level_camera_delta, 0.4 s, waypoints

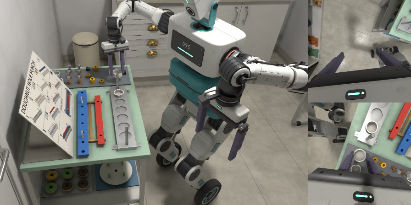R -143 898 1328, 7 98 -16, -91 0 -42, 49. L 227 672 637, 0 100 0, -61 0 79, 128. Base. Camera 972, 4 64 77, 100 -6 0

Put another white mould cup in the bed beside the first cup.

R454471428500509500498 L500500500 B500500500
